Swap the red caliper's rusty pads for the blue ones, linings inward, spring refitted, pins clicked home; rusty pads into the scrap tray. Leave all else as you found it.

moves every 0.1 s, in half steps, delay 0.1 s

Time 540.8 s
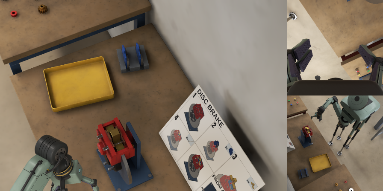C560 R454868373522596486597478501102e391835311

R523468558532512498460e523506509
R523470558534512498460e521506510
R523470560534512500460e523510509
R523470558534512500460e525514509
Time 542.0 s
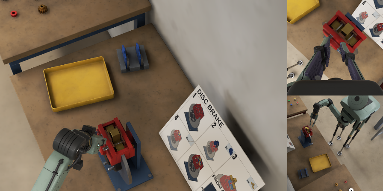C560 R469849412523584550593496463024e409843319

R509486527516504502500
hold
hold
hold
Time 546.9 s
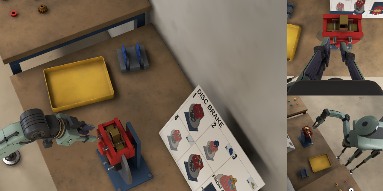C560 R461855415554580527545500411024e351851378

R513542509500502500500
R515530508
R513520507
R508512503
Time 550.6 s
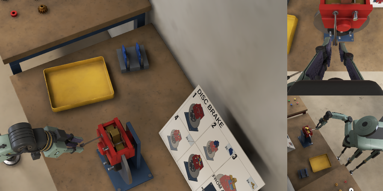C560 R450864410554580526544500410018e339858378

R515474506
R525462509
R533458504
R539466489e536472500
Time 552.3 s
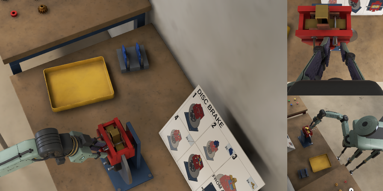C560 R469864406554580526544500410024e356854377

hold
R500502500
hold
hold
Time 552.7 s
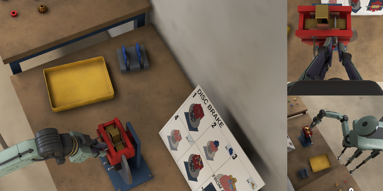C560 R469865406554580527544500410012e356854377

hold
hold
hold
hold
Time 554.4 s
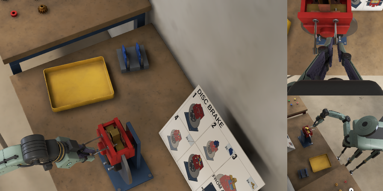C560 R458865401554580527544500410011e345858377

R481500490e482502502
hold
R500500498
hold
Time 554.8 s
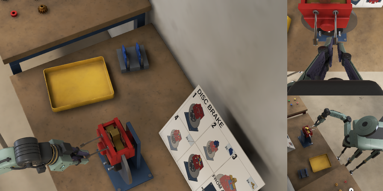C560 R455865399554580527544500410011e343858378

R500498500500500500510
R500500500500502500507
hold
hold
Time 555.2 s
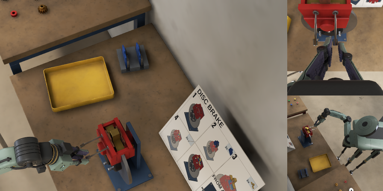C560 R455865399554580526544500410018e343858378

R502496502500500498506
R513480507
R526462513500500500500
R541446525498500504500
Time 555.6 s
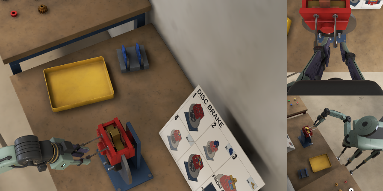C560 R458861401554580526544500410024e346855378

R555440538499500506512e569434508
R564444551495500509500e580422517
R567456559493500511500e587426524
R563474559493500511500e584440527
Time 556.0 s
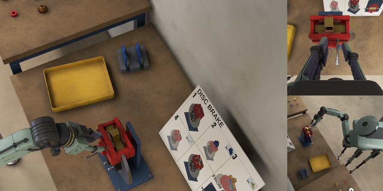C560 R470849410549584524544500410036e363840381

R552494548495500509500
R540516532
R530532519
R521536512500500500500
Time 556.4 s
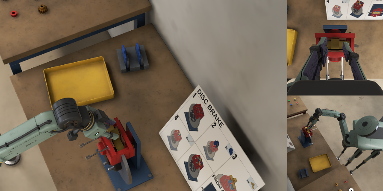C560 R479850418545586522544500410036e372836384

R515530508
R509518505
hold
R500502500
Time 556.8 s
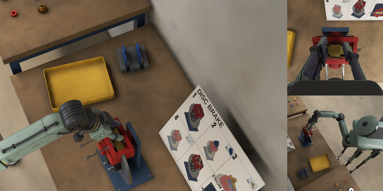C560 R482856419545587522544500410036e375839383

R500500500500500500474
R500502500
hold
hold
hold
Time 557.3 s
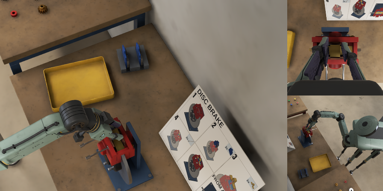C560 R482856419545587522544500410022e375839383

hold
hold
hold
hold
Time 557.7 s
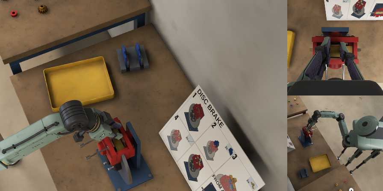C560 R482856419545587522544500410021e375839383

hold
R500478500e501482506
R500456500e505470511
R497442506500502500500e508464515
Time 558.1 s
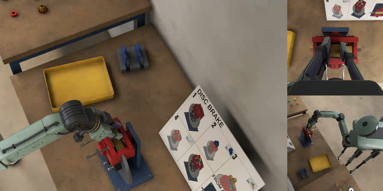C560 R482853419545587522544500410021e375836384

R494444515500504500500e506470513
R482462534498510502500e507488507
R468482554498518504500e500492504
R456498576499524506500e498494502
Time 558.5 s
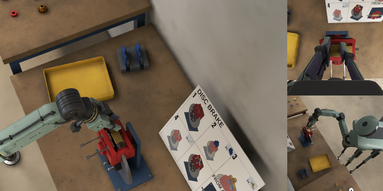C560 R479844424545587520540500408021e376832386

R450500588501528506500e504492504
R447504595501530506500e519498506
R447506595498530504500e521488512
R450516586498530504500e532492514
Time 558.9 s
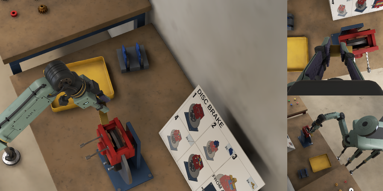C560 R469844443545589510519501402021e378830388

R456526576500530504500
R467552560500530504500
R478574539500530502500e529514505
R488592521500530500500e530532497
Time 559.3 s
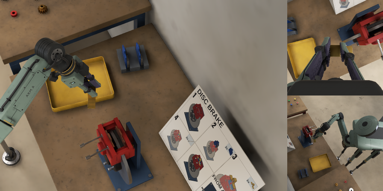C560 R460852457545590498497499400021e384829390

R493606511500532500500e522524497
R495606507500530500500e512508501
R495608509500530498500e517504504
R495610507500530496500e535530504
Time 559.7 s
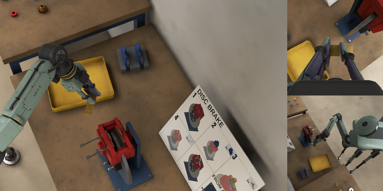C560 R459874460544589488475499403021e388832390

R495608507500530496500e551550506
R495608507500530496500
R495608509498530496500
R495598507498524496500
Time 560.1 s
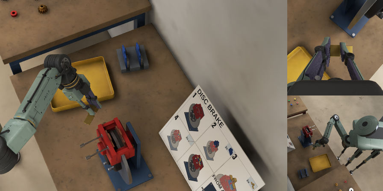C560 R458897461542588478454500411021e399841392

R496584504500516496500
R496572502500510498500e525528507
R496558500e517520508
R498548500500502500500e510518501
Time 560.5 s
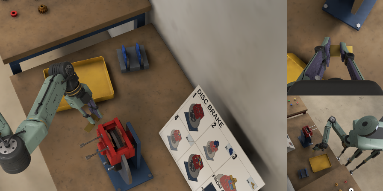C560 R458915462542587472445500417021e405847395

R500540500
R500522500
hold
hold
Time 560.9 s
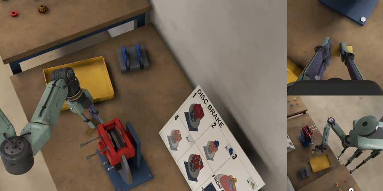C560 R457921462542587472444500417021e406850395

R500500500500500500515
R500498500
hold
R500496500
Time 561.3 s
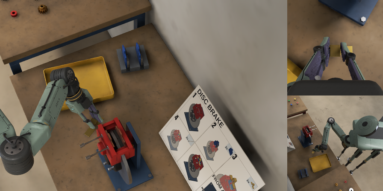C560 R457921462542587472444500417032e406850395

R491480507
R481458512
R479436512504500500500e483470496
R485422506510502499484e468470488
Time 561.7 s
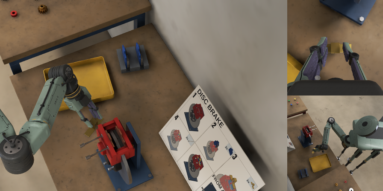C560 R455915464542587472444500417036e405846395

R501410492520506498500e446484470
R514398480528508497500e429496460
R521394473530510497500e431504462
R523392475528510497500e449504474
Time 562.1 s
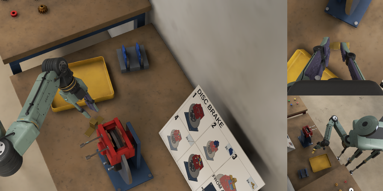C560 R455895462543589484441514421020e392844388

R523392475524512495500e464494486
R523392475520514496500e477482497
R525388473514516496500e489468505
R527392471510516499500e497460512
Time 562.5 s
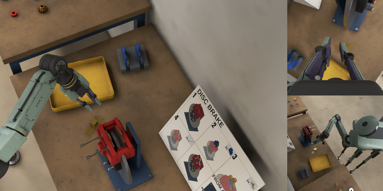C560 R460872457544589495435528430020e386841386

R536400460507518507500e506456517
R544416447508520515500e517458524
R552444432507518523500e527468525
R559466419507518529500e537476528
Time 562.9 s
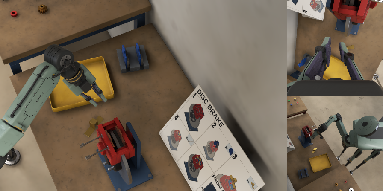C560 R468853447537593495424527441020e390833391

R559486417508516533500e546484531
R557498417506516534500
R554502423506514532500
R548506432505512528500
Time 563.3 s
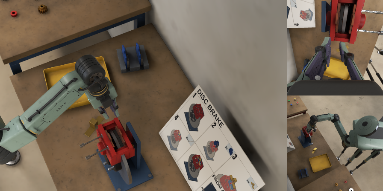C560 R480850430513599498413510451020e401830398

R535522452502508520500
R517536474499504510500
R507540487
R502534496498502500500
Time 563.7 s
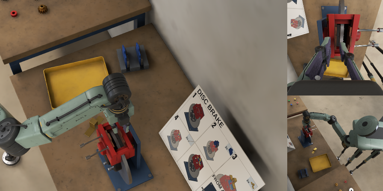C560 R486854421500600501410500455020e406833401

R500524500e493506493
R502510500
R500502500
hold
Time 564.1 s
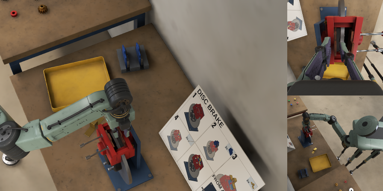C560 R486858421500600500410500456020e406834400

R500500500500500500480
R500500500
hold
R500502500
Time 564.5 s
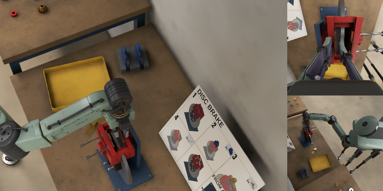C560 R486859421500600500410500456008e406834400

hold
hold
hold
hold
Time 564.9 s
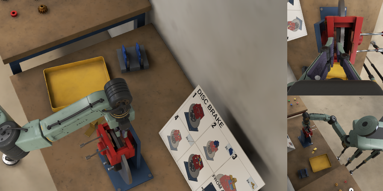C560 R486859421500600500410500456005e406834400

hold
hold
R500480500
R500456500
R500436502e507462525
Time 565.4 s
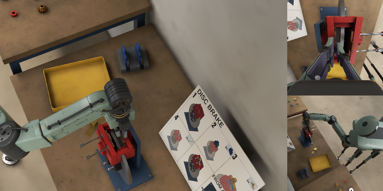C560 R486856421500600500410500456005e406832402

R498430500500500498500e499450528
R494430499501500492500e486456516
R488436499502498486500e474468499
R479450508502494482500
